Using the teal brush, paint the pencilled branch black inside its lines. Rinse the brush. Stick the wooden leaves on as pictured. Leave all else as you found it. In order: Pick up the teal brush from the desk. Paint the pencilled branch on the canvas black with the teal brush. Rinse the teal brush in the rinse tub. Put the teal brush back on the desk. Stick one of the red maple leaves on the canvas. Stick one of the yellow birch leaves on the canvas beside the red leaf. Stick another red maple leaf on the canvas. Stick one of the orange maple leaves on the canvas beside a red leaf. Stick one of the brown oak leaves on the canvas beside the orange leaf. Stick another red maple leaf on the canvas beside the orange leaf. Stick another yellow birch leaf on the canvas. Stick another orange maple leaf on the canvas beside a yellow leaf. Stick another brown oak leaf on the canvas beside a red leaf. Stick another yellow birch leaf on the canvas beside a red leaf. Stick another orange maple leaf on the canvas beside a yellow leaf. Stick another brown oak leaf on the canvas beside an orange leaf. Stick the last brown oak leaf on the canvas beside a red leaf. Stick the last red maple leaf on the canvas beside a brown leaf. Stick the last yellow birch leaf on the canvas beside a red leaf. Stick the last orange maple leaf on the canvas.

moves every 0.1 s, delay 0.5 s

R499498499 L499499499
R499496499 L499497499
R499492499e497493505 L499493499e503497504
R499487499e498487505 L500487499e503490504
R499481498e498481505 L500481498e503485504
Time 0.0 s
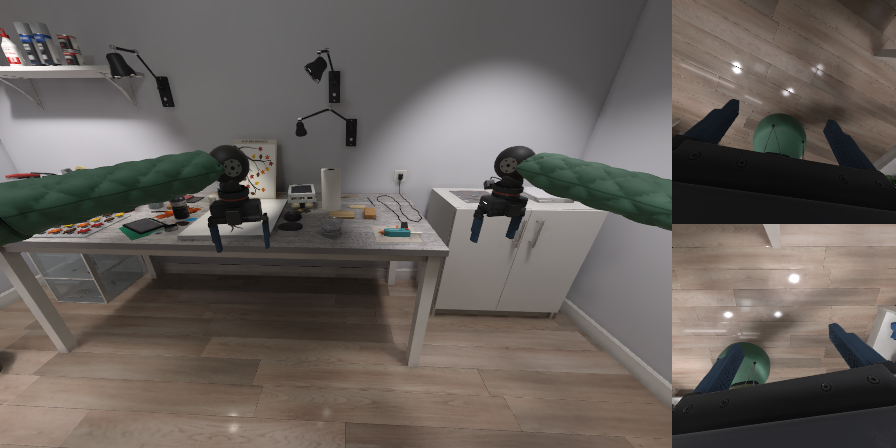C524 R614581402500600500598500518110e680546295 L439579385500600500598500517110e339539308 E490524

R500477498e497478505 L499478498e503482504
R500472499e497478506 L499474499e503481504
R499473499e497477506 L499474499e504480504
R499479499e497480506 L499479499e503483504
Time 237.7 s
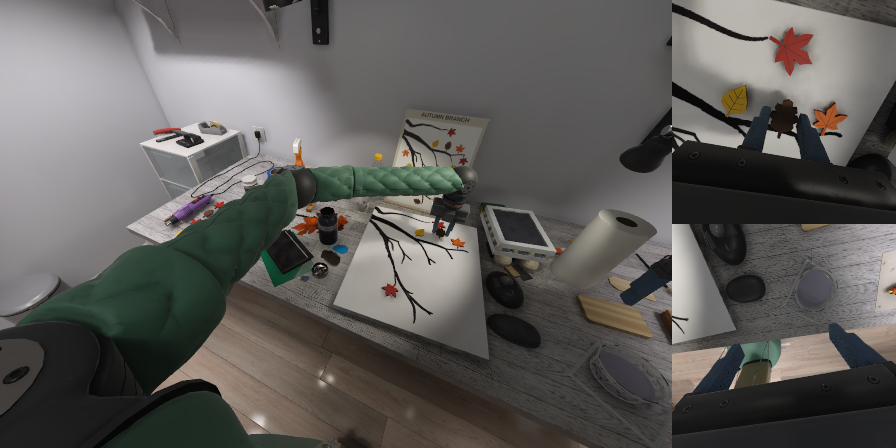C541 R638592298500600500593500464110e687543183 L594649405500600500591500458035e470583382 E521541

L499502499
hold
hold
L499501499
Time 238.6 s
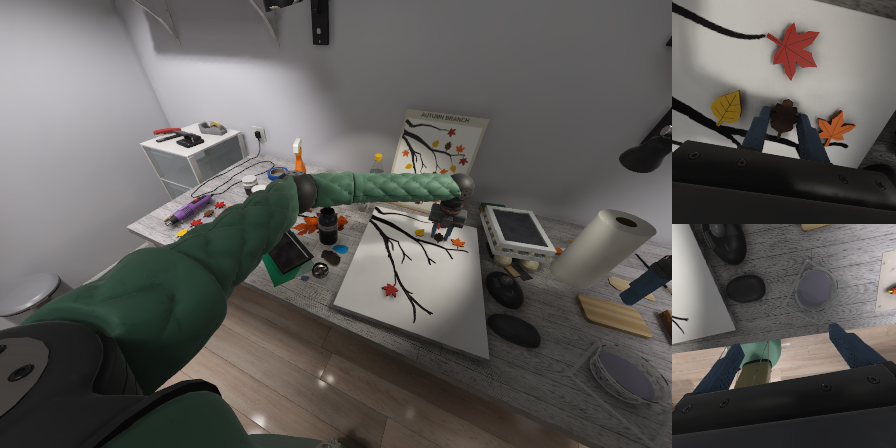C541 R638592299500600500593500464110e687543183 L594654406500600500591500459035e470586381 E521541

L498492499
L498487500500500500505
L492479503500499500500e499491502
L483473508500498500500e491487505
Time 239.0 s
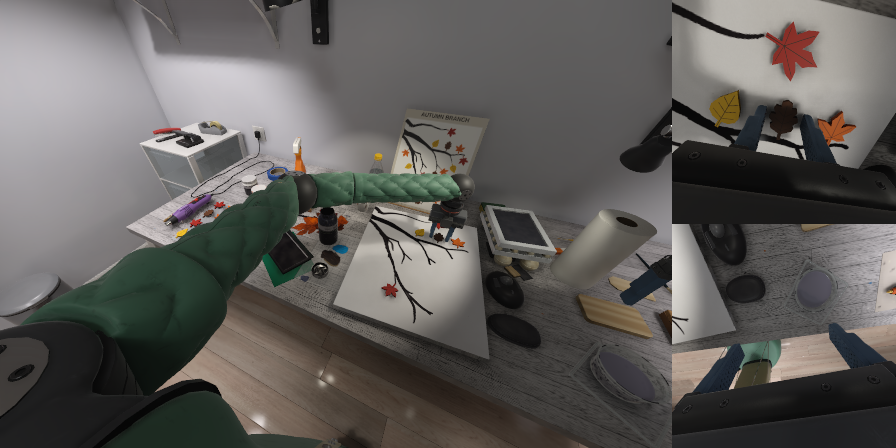C541 R638592298500600500593500464110e687543182 L594654405500600500591500459045e470586381 E521541

L469475514e479490506
L457480519e469493506
L452482522e464494505
L453482522e466493504
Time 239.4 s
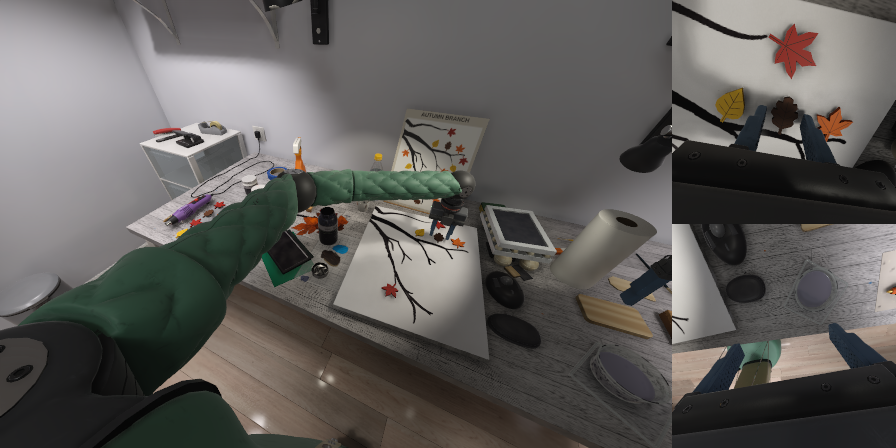C541 R638592298500600500593500464110e687543182 L594651405500600500591500459045e469585381 E521541

L452483522e466492503
L452484521500501500500e465494501
L450486520e465495500
L449488519e466495499
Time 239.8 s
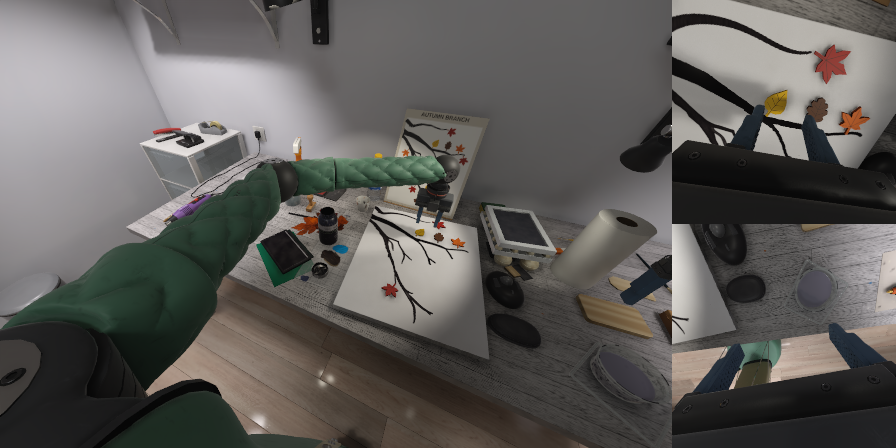C541 R638592298500600500593500464110e687543183 L579641413500600500592500460050e457580385 E521541

L450490517e465496497
L448491517e466498496
L447492516e464498494
L447493516e465497493
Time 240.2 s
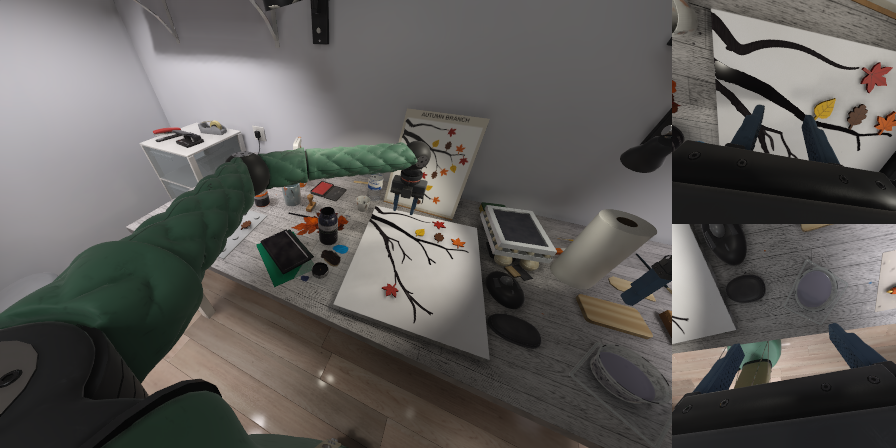C541 R638592298500600500593500464110e688543182 L561635421500600500591500460050e439576386 E521541

L447494515e466497492
L447496513e467498491
L446497513e468500490
L446497513e468498489
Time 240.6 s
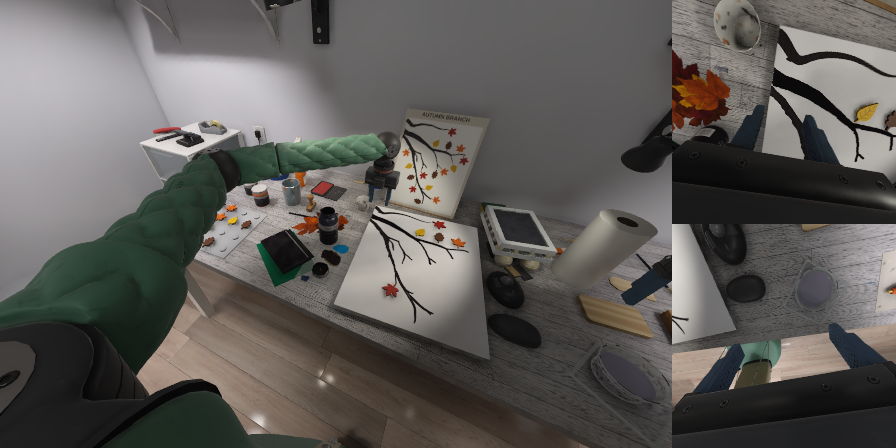C541 R638592298500600500593500464110e688543182 L537630430500600500591500459050e420573385 E521541

L447498512
L447499511
L446499512
L446499512e474498487
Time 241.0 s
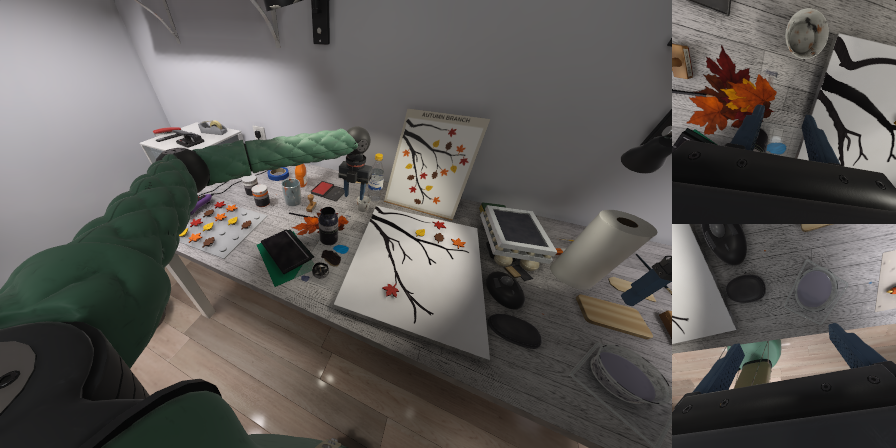C541 R639592298500600500593500464110e688543182 L514629437500600500591500459050e402571381 E521541

L446499511e475495487
L446499511
L445500512
L446500511
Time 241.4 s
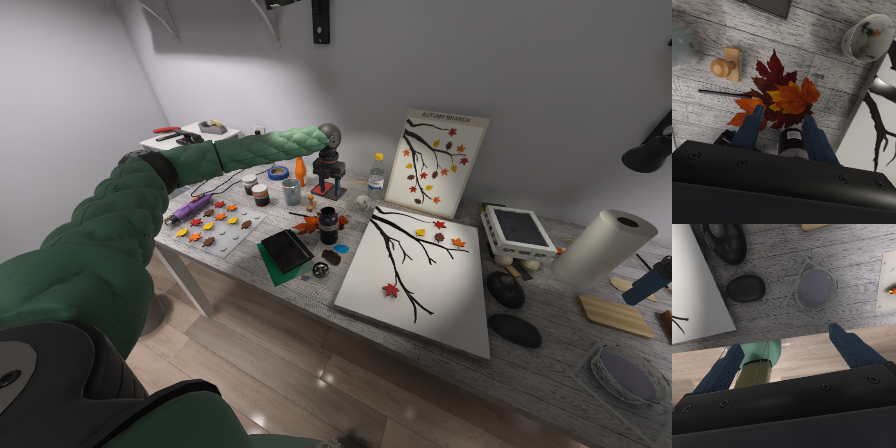C541 R639592298500600500593500464110e688543182 L494628442500600500591500459050e386569374 E521541

L446501510
L447502509e482498487
L445503509e483495488
L447503507500499500500
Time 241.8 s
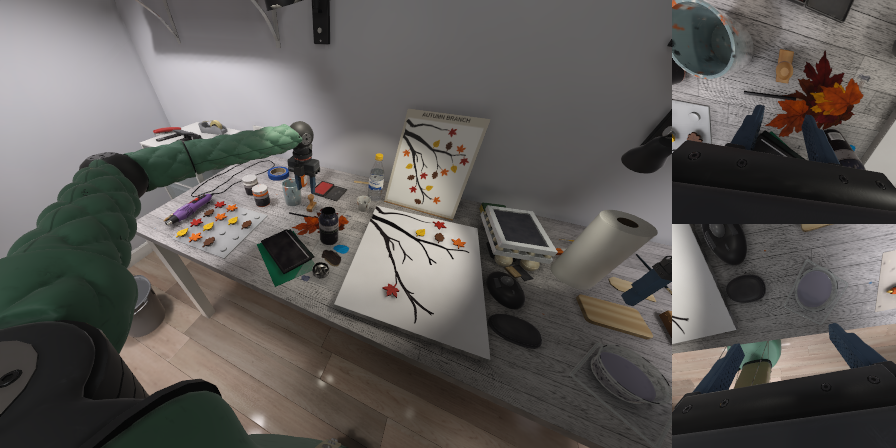C541 R639592298500600500593500464110e688543182 L467628448500600500591500459050e372568367 E521541

L446504506
L445506506
L447508505
L448508504
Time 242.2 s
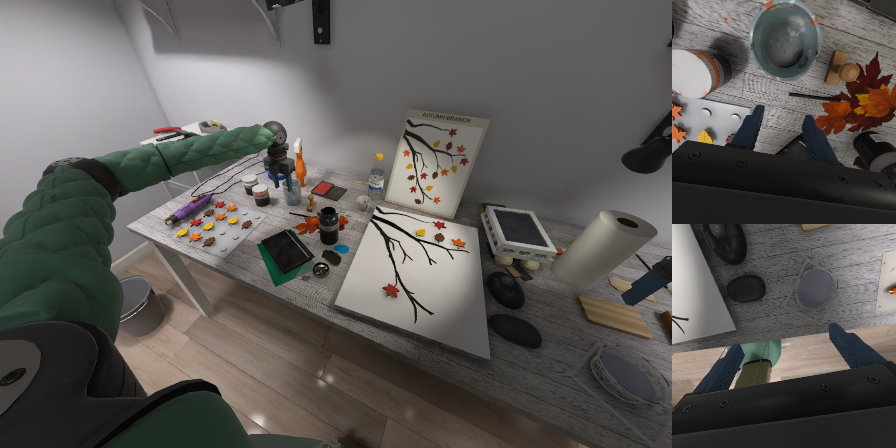C541 R639592298500600500593500464110e689543182 L444630453500600500591500459050e361567359 E521541

L448509504e490498490
L447509503
L447510501
L448512500
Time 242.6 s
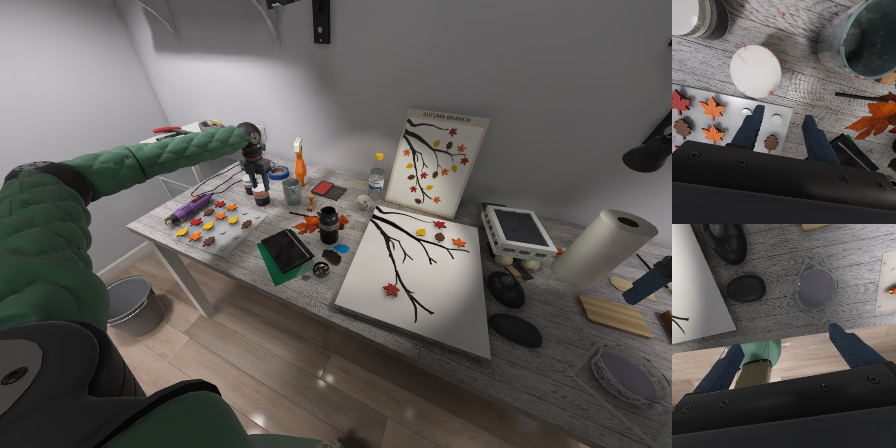C541 R639591298500600500593500464110e689543182 L420632457501600500592499460050e351565352 E521541

L449513500
L451512500
L460510499
L473506499
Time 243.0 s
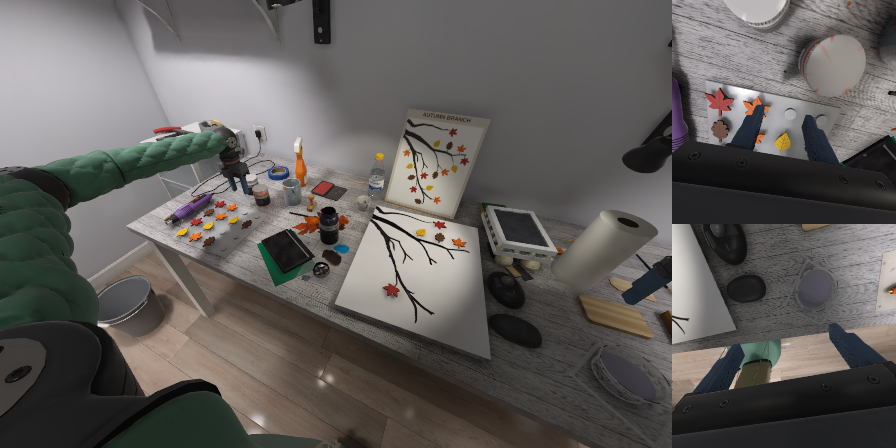C541 R639592298500600500593500464110e689543182 L400636458501600500592499460050e345565345 E521541

L486502499
hold
hold
hold
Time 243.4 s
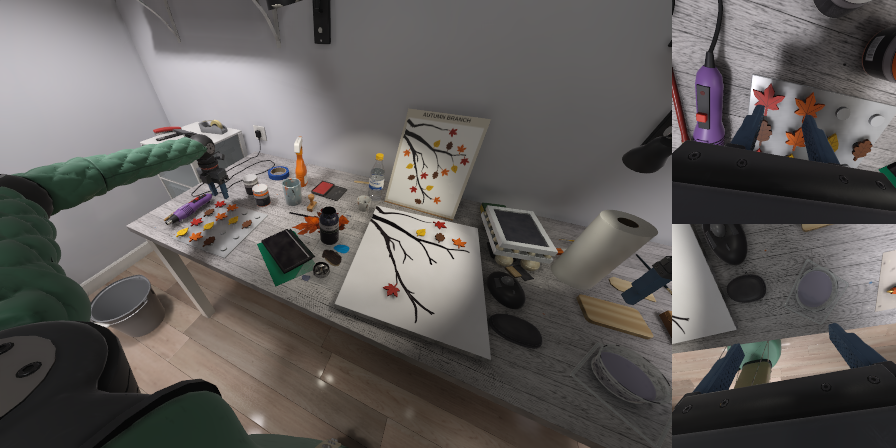C541 R639592299500600500593500464110e689543182 L375643459501600500592499460050e340566339 E521541

hold
hold
L502497498
hold
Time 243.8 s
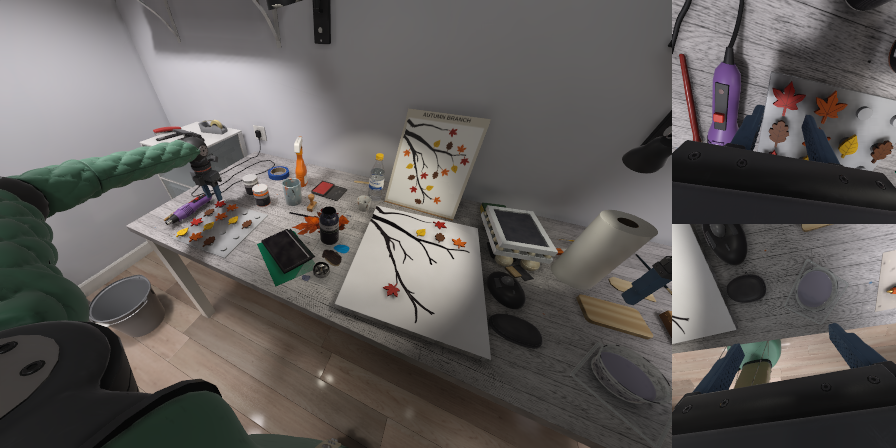C541 R639592299500600500593500464110e689543182 L369645459501600500592499460050e339566338 E521541

L502497499
hold
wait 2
L500505498500499500500e505500506
L500512498
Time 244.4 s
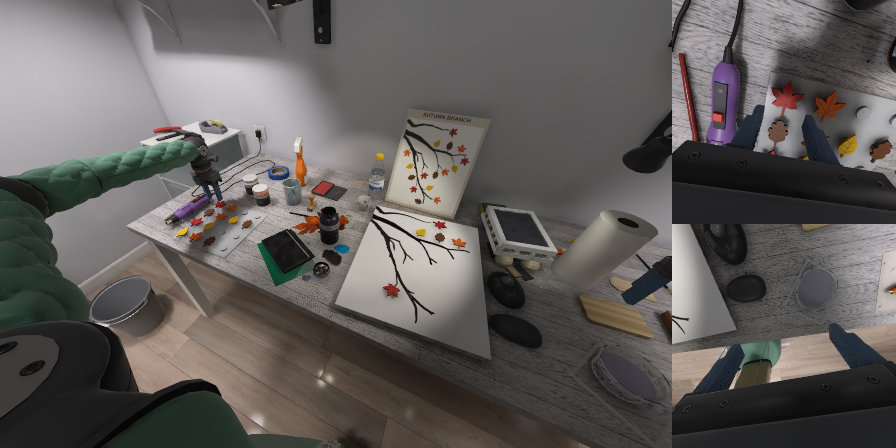C541 R639592299500600500593500464110e689543182 L370645459500600500592500460050e339566338 E521541

L501515499
L501515499
L501512499
L500508499
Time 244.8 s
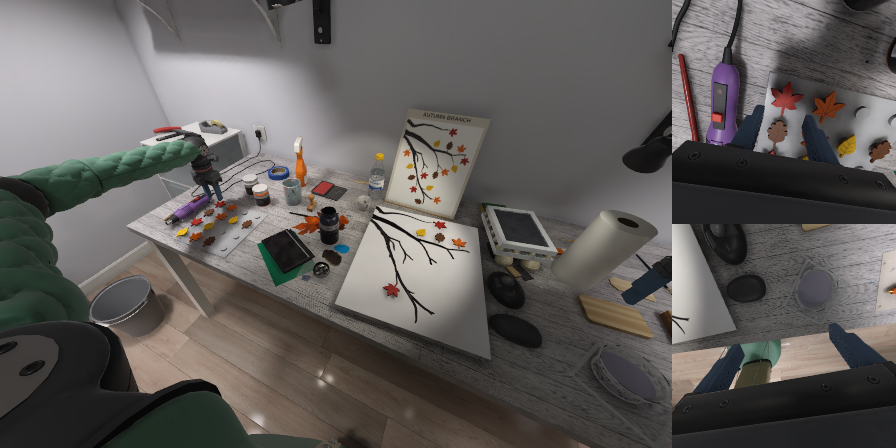C541 R639592299500600500593500464110e689543182 L370645459500600500592500461050e339566338 E521541

L500504498
hold
L501498499
L501498499500499501460
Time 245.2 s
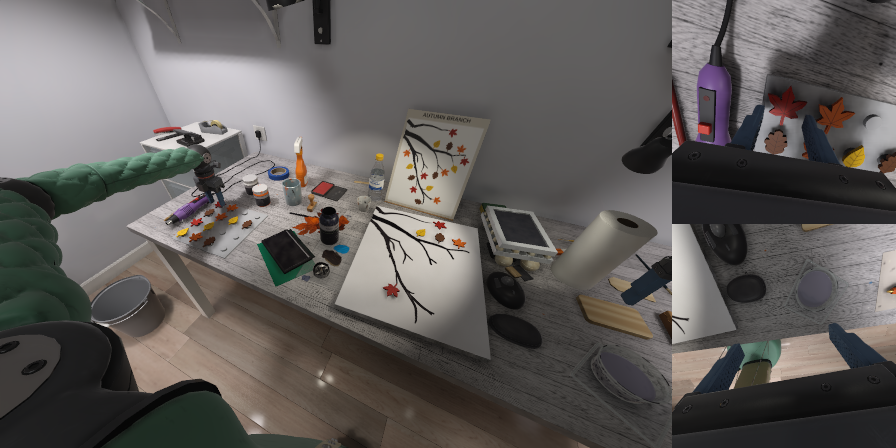C541 R639592299500600500593500464110e689543182 L370653459501600500592499461050e340568339 E521541

L501498499500499501460
L501498499500500500460
L500498499500500500460
L500498499500500500490
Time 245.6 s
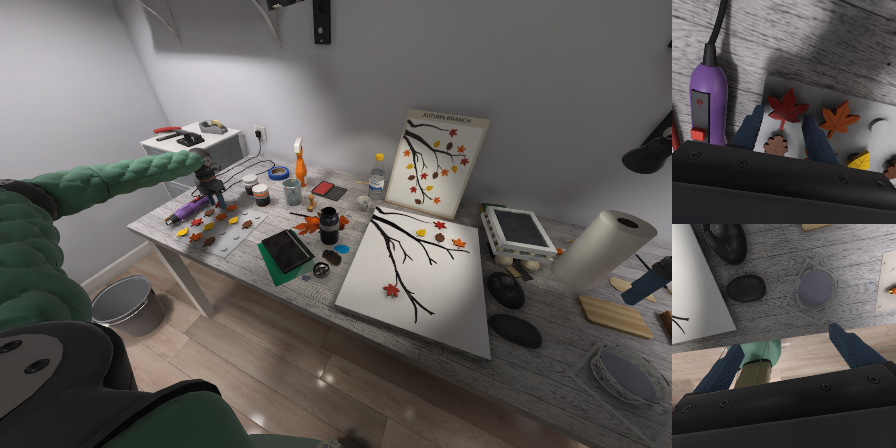C541 R639592299500600500593500464110e689543182 L370655459501600500592499461050e340569339 E521541

L500498499500500500490
L501498499500500500490
hold
hold
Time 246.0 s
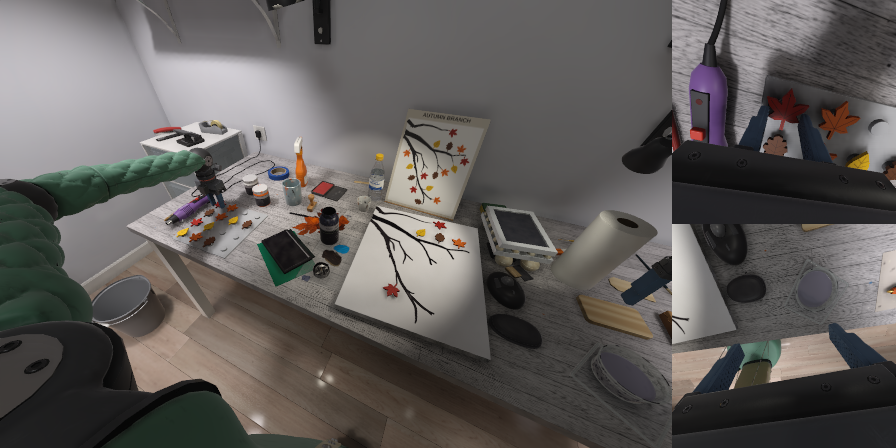C541 R639592299500600500593500464110e689543182 L370655459500600500592500462039e341569339 E521541

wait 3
L501486499501503500500
L506475498501506500500
L522471496500510500500
L539474495500513500500
L548478495500514500500
L550481495499514500500e513499515
L553482495499515500500e515498517
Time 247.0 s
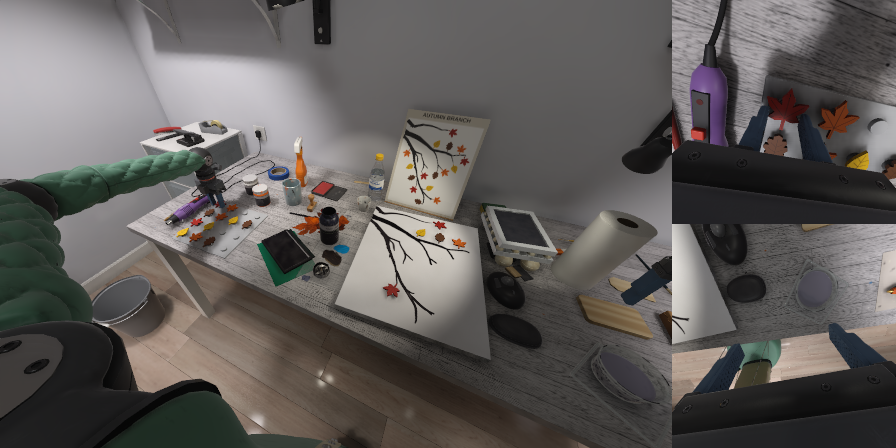C541 R639592299500600500593500464110e689543182 L370655459500600500592500461039e340568339 E521541

L552482495500515500500e516499518
L552483493500515500500e516501517
L553484493500515499500e518500519
L551487493500515499500e519503519
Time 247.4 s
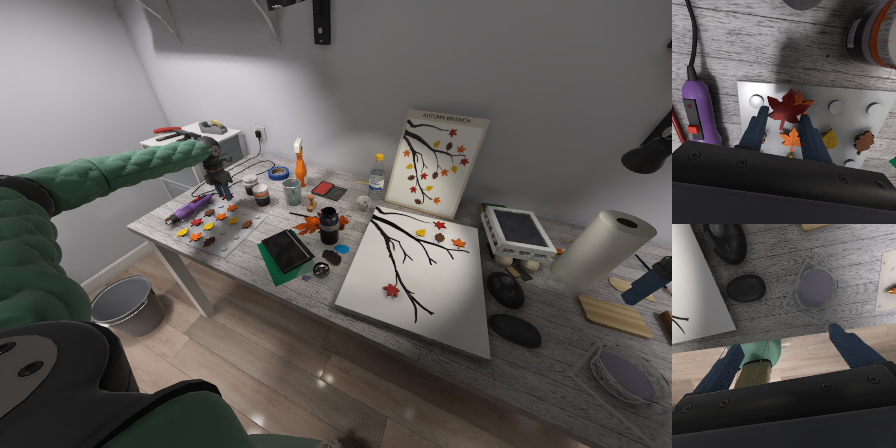C541 R639592299500600500593500464110e689543183 L382644458500600501585501447039e341566340 E521541

L552488493500515500500e521504520
L553490492500515500500e522503520
L554491491500515500500e524504521
L551492491500515500500e525503521
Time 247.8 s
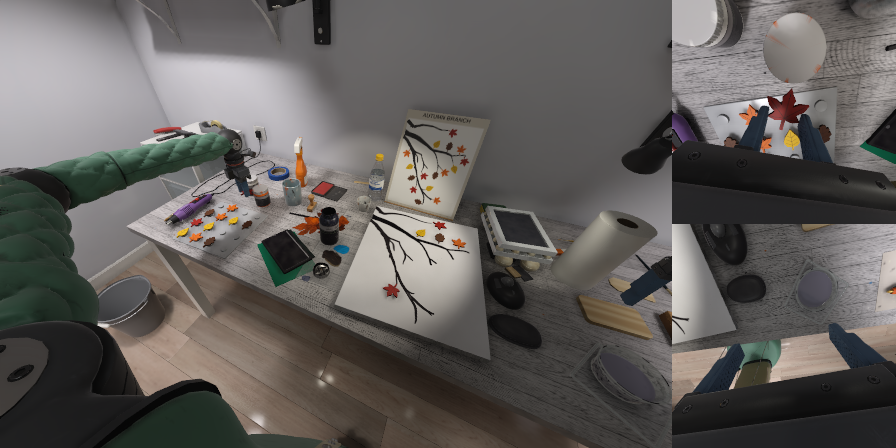C541 R639592299500600500593500464110e689543182 L407636455500600500568500427039e346565346 E521541

L553493490500516500500e527502522
L553494490500516499500
L553495490500516499500
L552496490500515500500
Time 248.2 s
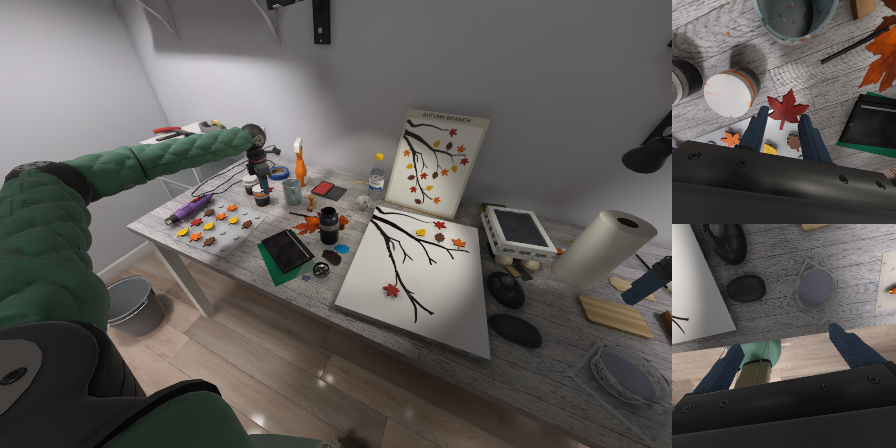C541 R639592299500600500593500464110e689543182 L431631452500600500550500413039e353565353 E521541

L551498489500515500500
L552498489500516500500e536503522
L551498489500516500500e538501522
L551498489500515500500e538504520
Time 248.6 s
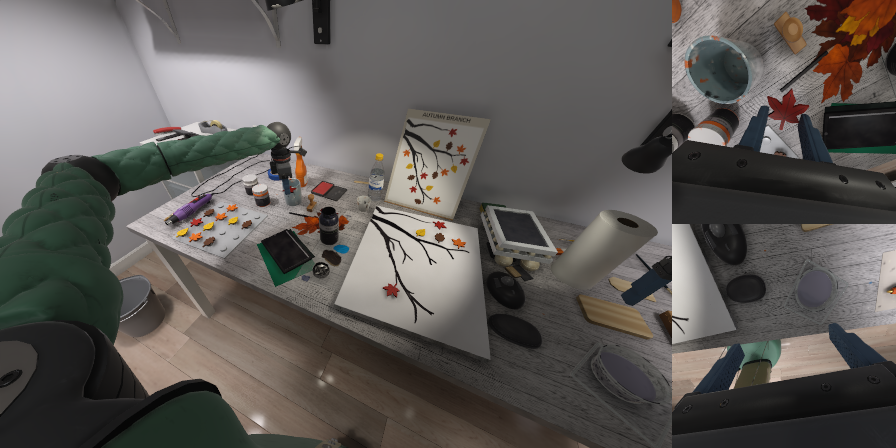C541 R639592298500600500593500464110e689543182 L454629448500600500527500404039e362566360 E521541

L551498489500515499500e539505519
L552498490500516499500e542504519
L552498490500516499500e543503518
L552499489501515500500
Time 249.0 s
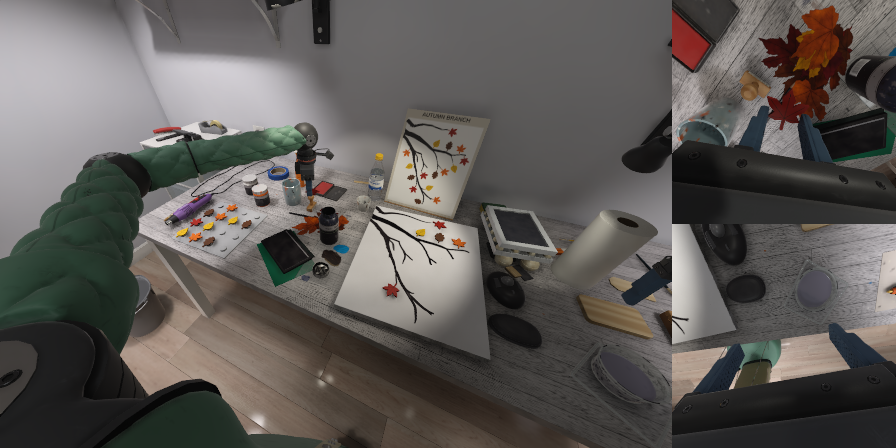C541 R639592298500600500593500464110e689543182 L477628444500600500504500400039e375568369 E521541

L550499489501515500500
L551499488500516500500
L551500488500516500500
L551501487500516499500e549503511
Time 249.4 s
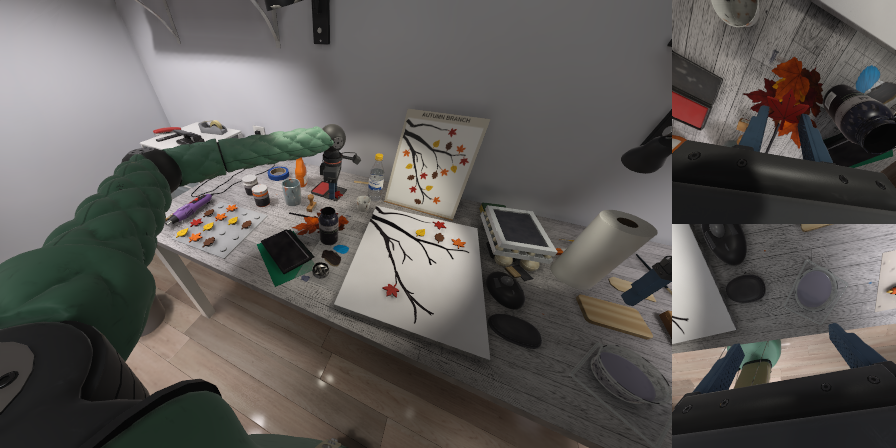C541 R639592298500600500593500464110e688543182 L500628439500600500480500402039e390568376 E521541

L550501485500516499500e548502509
L549501483500516499500e547502507
L548503481500516500500
L547504480501516500500
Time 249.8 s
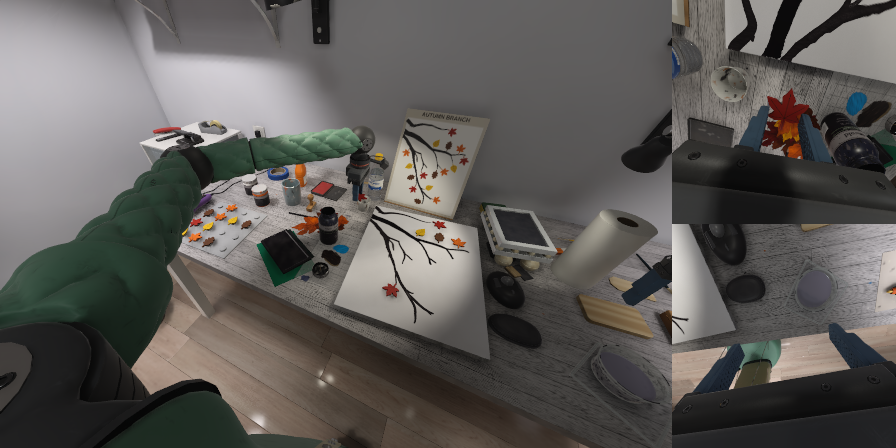C541 R639592298500600500593500464110e688543182 L523628435500600500457500410039e407569382 E521541

L547505479500517500500
L546506477500517499500
L545507475500516499500e545507498
L543509473500516500500e547505497
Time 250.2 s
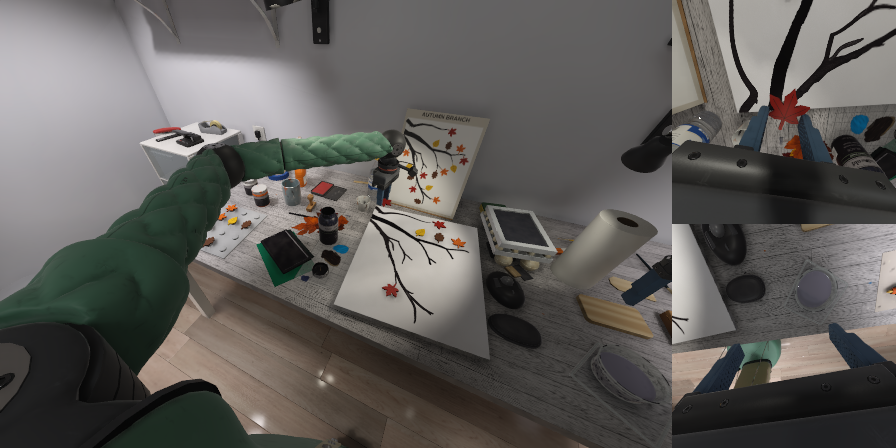C541 R638592298500600500593500464110e688543182 L546629428500600500436500423039e426570386 E521541

L544509471500517500500e547506495
L543510470501517499500e546507494
L541511469501516499500
L538512468500516500500
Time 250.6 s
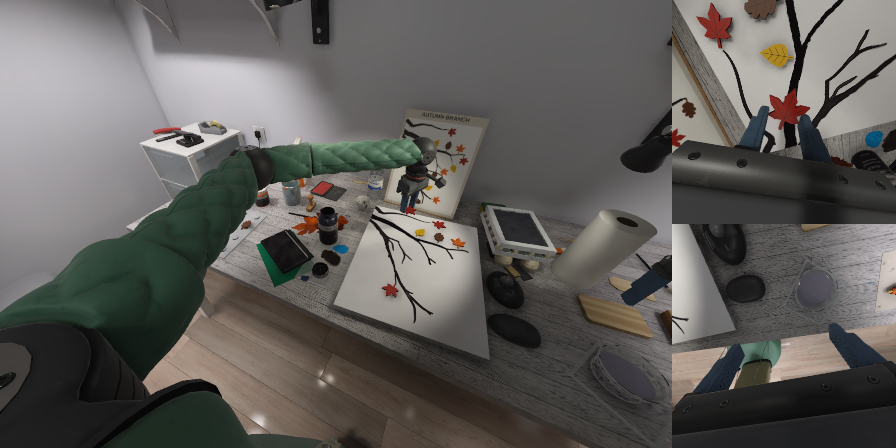C541 R638592298500600500593500464110e688543182 L567632419500600500418500442039e444572387 E521541

L538513466500516500500
L537513466500516499500
L535513467500515499500e540508487
L526510473500511500500
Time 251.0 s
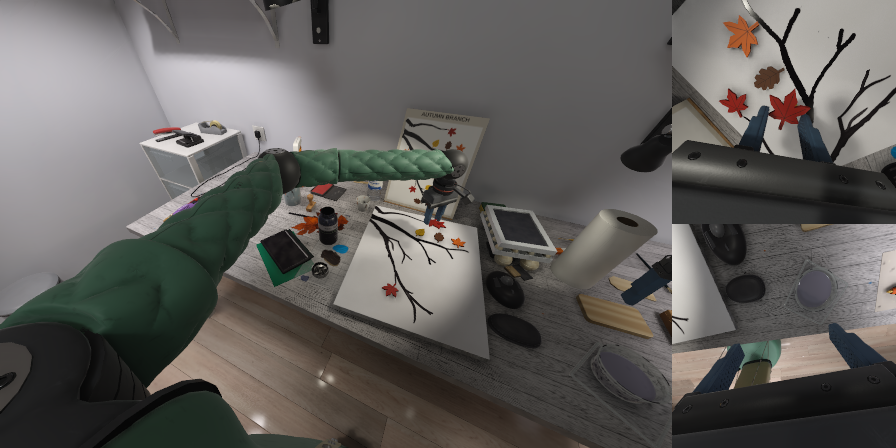C541 R638592298500600500593500464110e687543182 L587637407500600500406500465039e462573385 E521541

L518507480500508500500
L509503490500504499500
hold
hold
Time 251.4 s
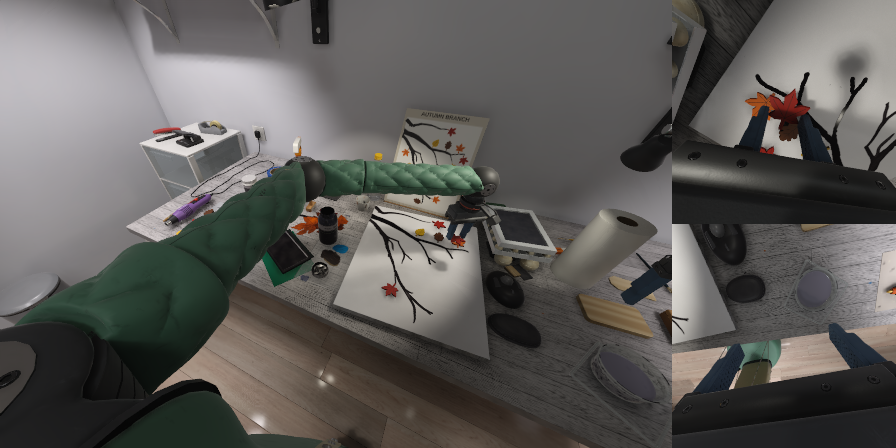C541 R638592298500600500593500464110e687543183 L604643392500600500401500489039e478577381 E521541

L498498499
hold
L499501499500498500500
L498505499500496500500
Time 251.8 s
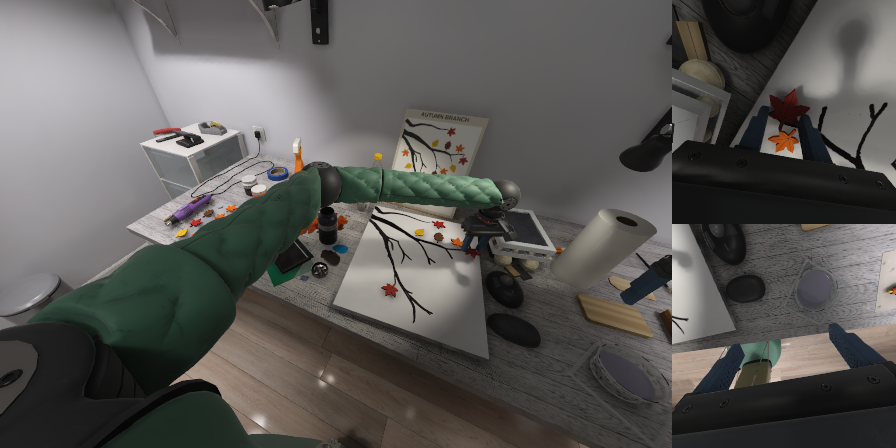C541 R638592298500600500593500464110e687543183 L612647384499600500400499502039e486579378 E521541

L498507499500495500500
L498506499500494500500
L498506499500496500500
L498507499500498500500
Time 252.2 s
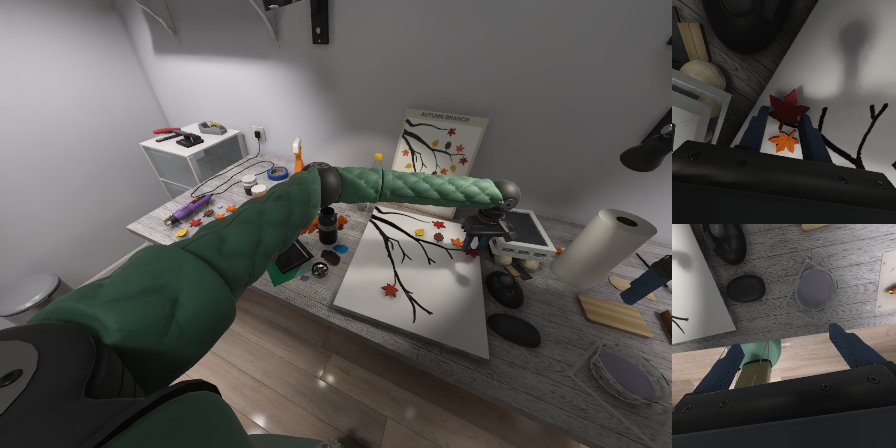C541 R638592298500600500593500464110e687543183 L613647384500600500400500502039e486579378 E521541

L499506499
L499505500
L499503500
hold
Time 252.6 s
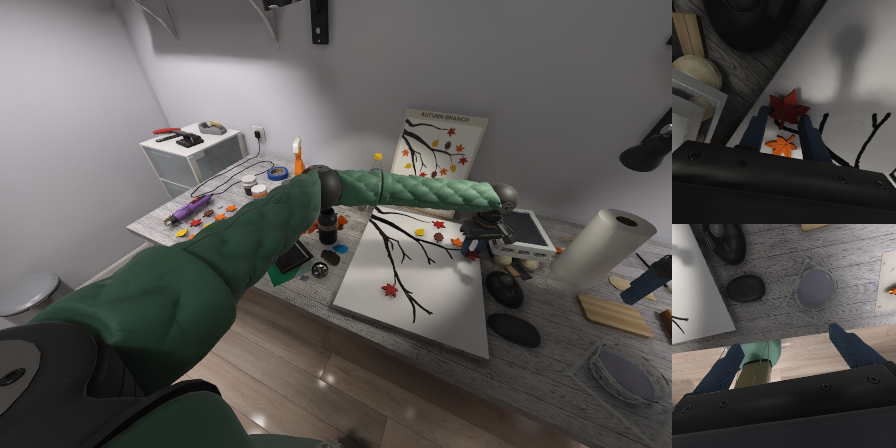C541 R638592298500600500593500464110e687543183 L612651383500600500400500494039e486581378 E521541

hold
L498500500
L498499500500499500510
hold
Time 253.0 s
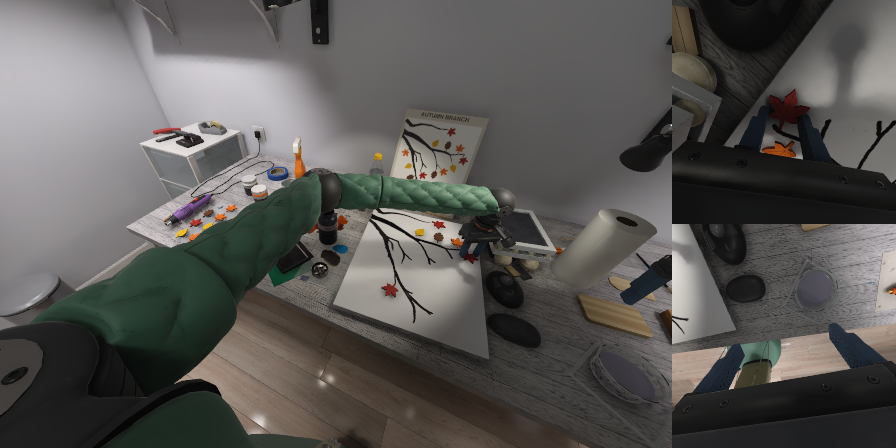C541 R638592298500600500593500464110e687543183 L612654383500600500400500493039e486583377 E521541

hold
hold
L499497499
L499493499
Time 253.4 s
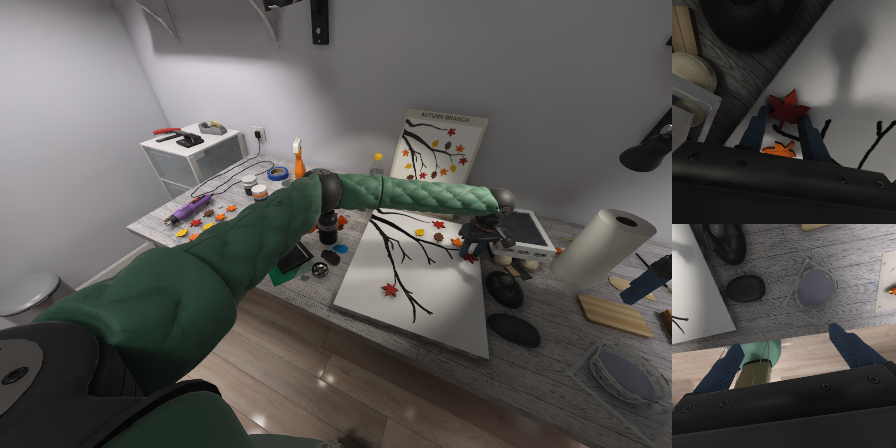C541 R638592299500600500593500464110e687543183 L612654383500600500400500492039e486583377 E521541

L498487499500501499496
L492477501500503499500
L484470503500505500500e491485506
L469469507500505500500e478484510
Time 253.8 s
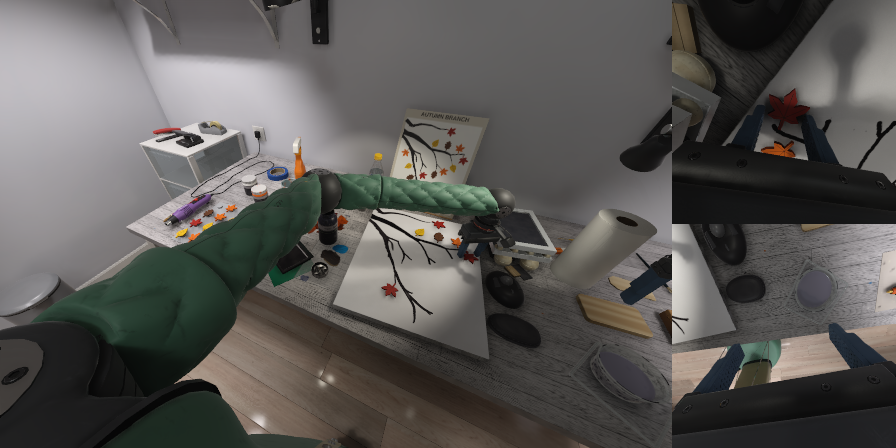C541 R638592298500600500593500464110e687543183 L612654383500600500400499492049e486583377 E521541

L457473508500503500500e466487512
L451474510500502500500e460491511
L452474510500502500500e461491509
L452474510e461489508
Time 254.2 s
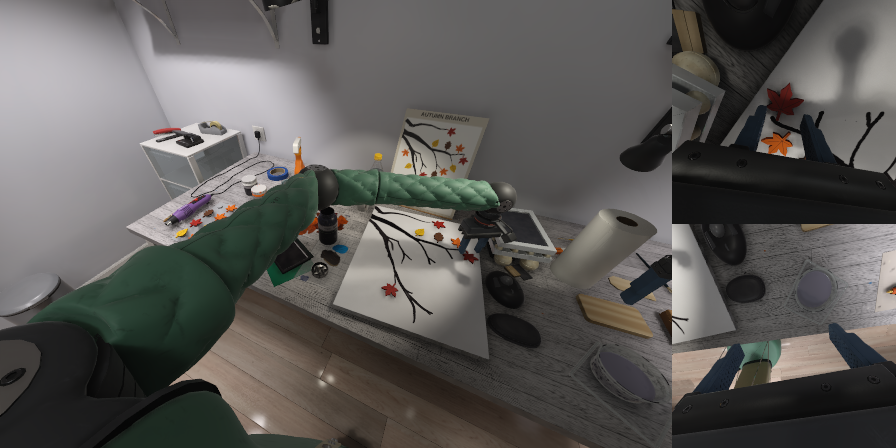C541 R638592298500600500593500464110e687543183 L610647384500600500400500495045e484581378 E521541

L452475510500502501500
L451477510
L451480510499502500500
L448483511499502500500e455494500
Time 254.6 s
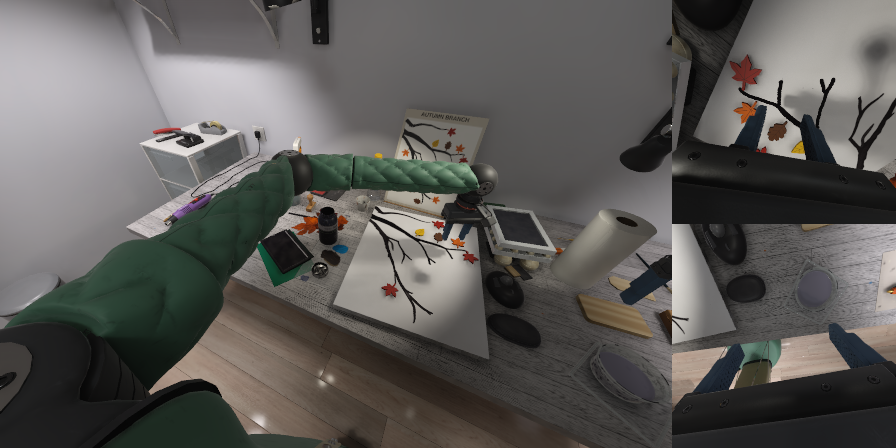C541 R638592298500600500593500464110e687543183 L592636388500600500400500500045e468574384 E521541

L448485510500502500500e458491499
L448486510500503500500
L447489511499503501500
L447490511500503501500
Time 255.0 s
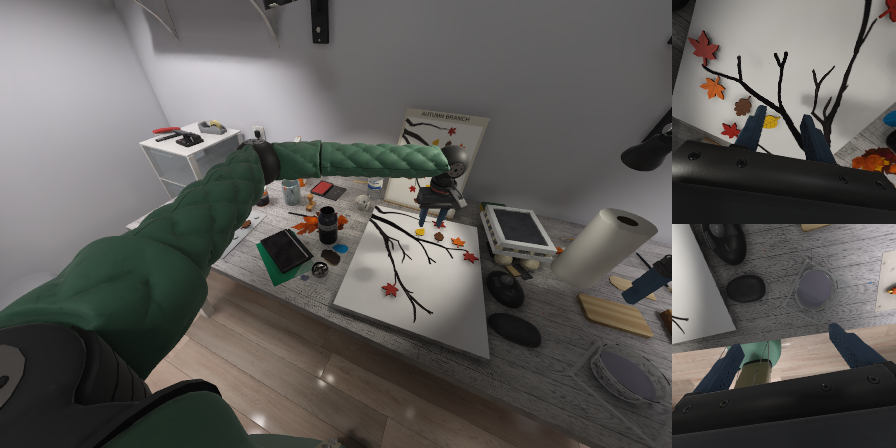C541 R638592298500600500593500464110e687543182 L574626392500600501400500502045e447568387 E521541

L447493511500502500500e457496491
L446495511500502500500
L447495511500503500500
L446497511500503500500
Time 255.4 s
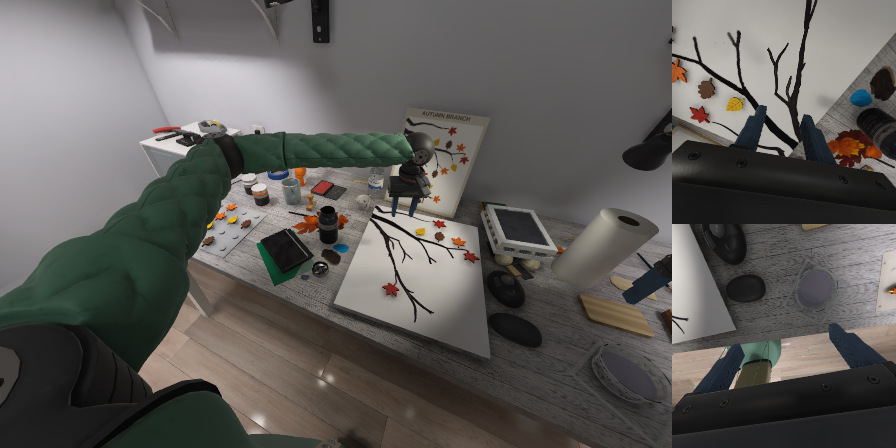C541 R638591298500600500593500464110e688543182 L552619397500600500400500506045e426564387 E521541

L447498511499503500500e460498484
L447499511499503501500
L446499511500503501500
L446500511500503500500
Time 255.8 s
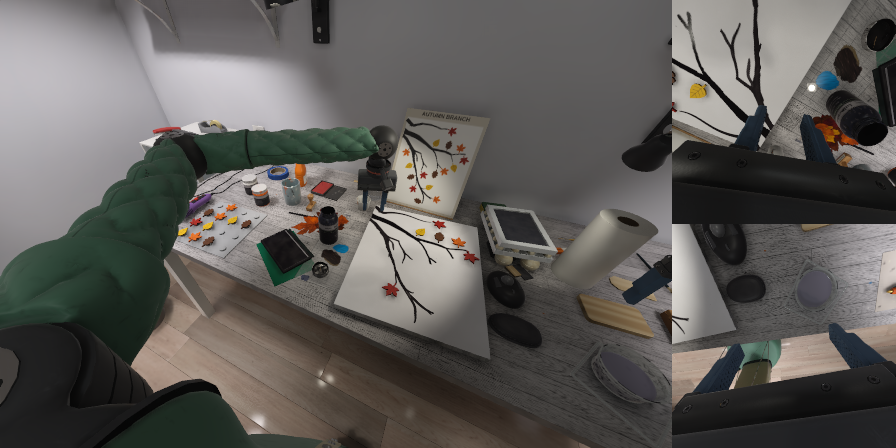C541 R638591298500600500593500464110e688543182 L526617403500600500401500510045e404562382 E521541

L447498511500503500500
L446500511500503500500e465498478
L447502511500503500500e468498478
L447503511500503500500e469499477
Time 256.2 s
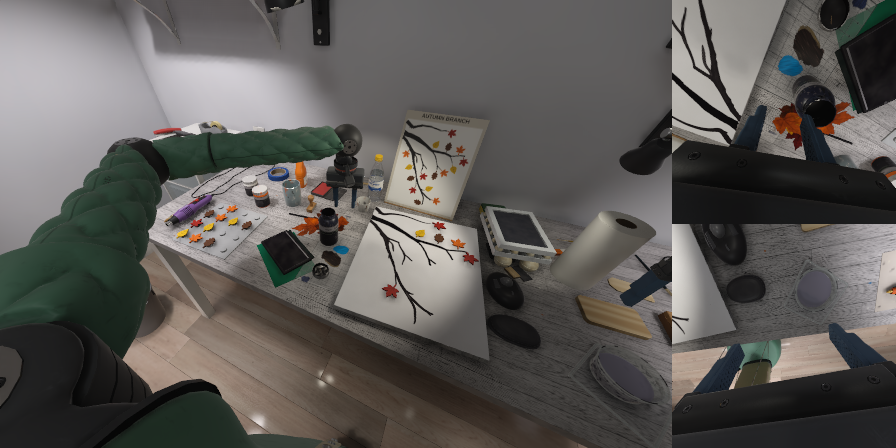C541 R639593298500600500593500464110e688543182 L504618408500600500401500515045e384562375 E521541

L448505511500503500500e471499477
L447508511500503500500e473500477
L449508510500503500500
L449510510500503501500
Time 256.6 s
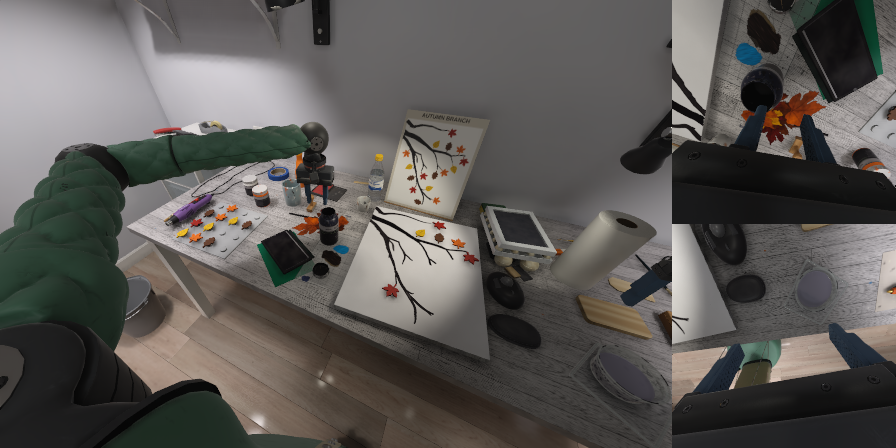C541 R639593298500600500593500464110e689544182 L484618412500600500402500519045e366561364 E521541

L448512511500503501500
L449513511501502500500
L450514510501502500500
L451516510500503500500
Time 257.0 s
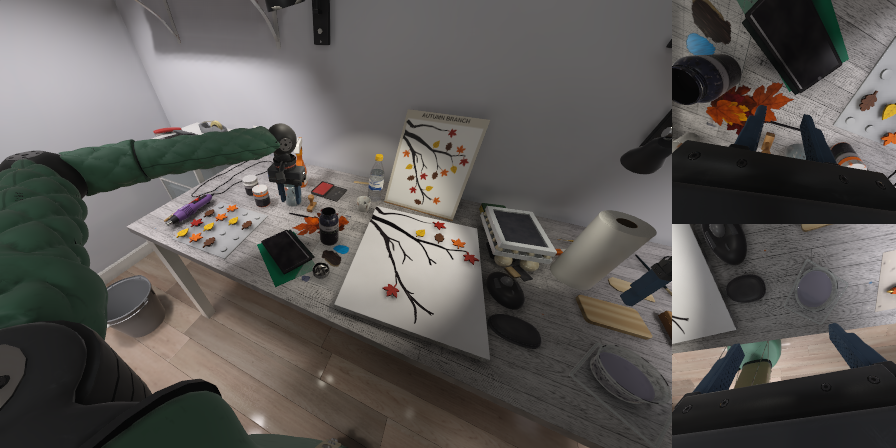C541 R639592299500600500593500464110e689543182 L458621419501600500403501524045e352560353 E521541

L451518510500503500500
L453520509500503500500e489499486
L452521510500503501500e491499488
L454520510501503501500e493501490
